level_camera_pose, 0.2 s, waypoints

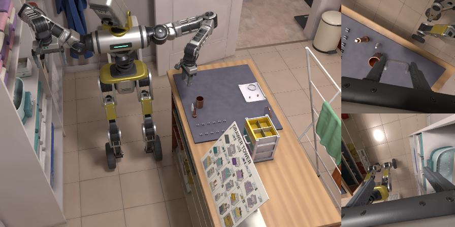R -563 1090 1353, 0 100 0, -98 0 -20, 110. L 78 1375 1543, -9 99 -5, -45 0 89, 54. Base. Camera 1547, -1 73 69, 100 1 0
R359772588500600500402500480110 L519844636491599495455500589054 B500500500

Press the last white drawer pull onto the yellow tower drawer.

L519844636491599495455500589044 B621500500
